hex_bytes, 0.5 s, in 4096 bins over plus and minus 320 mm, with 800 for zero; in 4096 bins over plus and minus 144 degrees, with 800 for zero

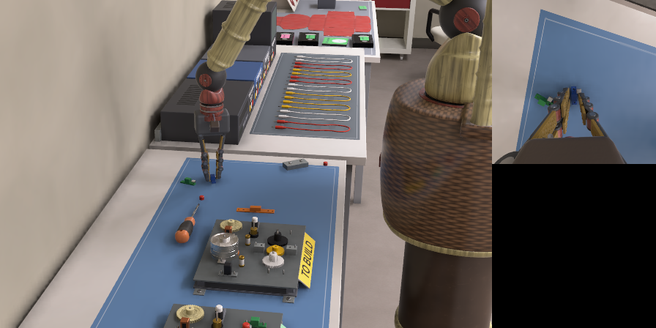R -94 820 1798, -1 100 0, 98 1 18, 19. Base. Camera 847, 0 41 91, 100 0 0

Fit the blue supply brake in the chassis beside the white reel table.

800800800800800800FFF800800800
